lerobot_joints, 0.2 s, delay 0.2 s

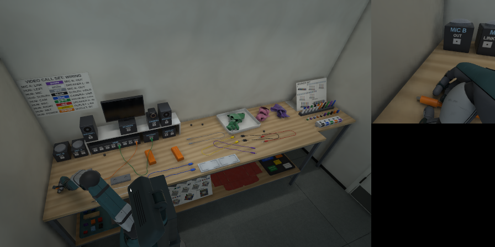R joints 50 38 102 -12 54, 525 -491 1, 64 0 -77, 0 -100 0, 14, tips 17 26 107, 17 67 108, 7 44 74. Torso joints 475. Base. Camera -16 498 1282, -27 -71 -66, -94 33 3
{"j1.pos": 49.6, "j2.pos": 38.4, "j3.pos": 101.9, "j4.pos": -12.4, "j5.pos": 54.5, "grip.pos": 15, "thumb_x.pos": 17.3, "thumb_y.pos": 26.3, "thumb_z.pos": 106.5, "index_x.pos": 17.4, "index_y.pos": 67.4, "index_z.pos": 107.8, "middle_x.pos": 6.6, "middle_y.pos": 43.6, "middle_z.pos": 74.1, "t1.pos": 474.6, "forward.pos": 0.0, "left.pos": 0.0, "turn_left.pos": 0.0}

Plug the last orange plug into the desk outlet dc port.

{"j1.pos": 49.6, "j2.pos": 38.7, "j3.pos": 102.0, "j4.pos": -12.9, "j5.pos": 54.5, "grip.pos": 15, "thumb_x.pos": 17.0, "thumb_y.pos": 25.4, "thumb_z.pos": 106.5, "index_x.pos": 17.4, "index_y.pos": 67.3, "index_z.pos": 107.8, "middle_x.pos": 5.6, "middle_y.pos": 43.6, "middle_z.pos": 74.1, "t1.pos": 474.6, "forward.pos": 0.0, "left.pos": 0.0, "turn_left.pos": 0.0}
